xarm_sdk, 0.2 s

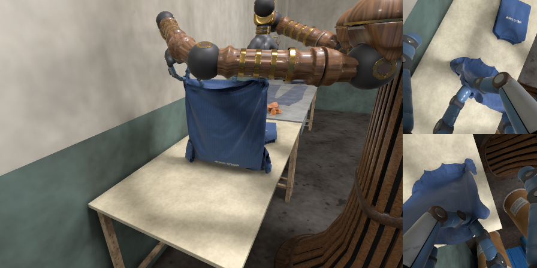R 430 -15 1315, 0 1 -100, -34 94 1, 0, tips 0 -11 175, 116 0 177, 1 9 173, -116 0 177. L 812 -16 1314, 0 -44 -90, -35 -84 42, 0, tips 0 10 175, 116 0 176, 0 -9 173, -115 0 177. Base. Camera 219 1002 1492, 42 -82 -39, -90 -43 -6
right.set_servo_cartesian([430.3, -14.6, 1315.3, 179.6, 0.4, -160.4])
right.set_gripper_position(0)
right.move_thumb(0.0, -10.5, 174.8)
right.move_index(115.9, -0.1, 176.6)
right.move_middle(0.8, 8.5, 173.2)
right.move_ring(-115.6, -0.1, 177.1)
left.set_servo_cartesian([812.4, -16.2, 1314.0, 155.2, -8.7, -18.5])
left.set_gripper_position(0)
left.move_thumb(0.0, 10.5, 174.9)
left.move_index(116.0, 0.0, 176.5)
left.move_middle(0.5, -8.9, 173.4)
left.move_ring(-115.0, 0.1, 176.9)
base.move(0.0, 0.0, 0.0)

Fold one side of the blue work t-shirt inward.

right.set_servo_cartesian([430.0, -40.4, 1344.6, 179.9, 0.0, -160.5])
right.set_gripper_position(2)
right.move_thumb(0.0, 6.6, 162.7)
right.move_index(116.3, -0.1, 176.2)
right.move_middle(0.1, -15.3, 155.1)
right.move_ring(-115.2, -0.1, 177.5)
left.set_servo_cartesian([812.2, -43.1, 1344.5, 152.4, -10.1, -17.9])
left.move_thumb(0.0, -7.3, 162.7)
left.move_index(115.9, 0.0, 176.2)
left.move_middle(-0.1, 14.9, 155.1)
left.move_ring(-116.0, 0.0, 176.9)
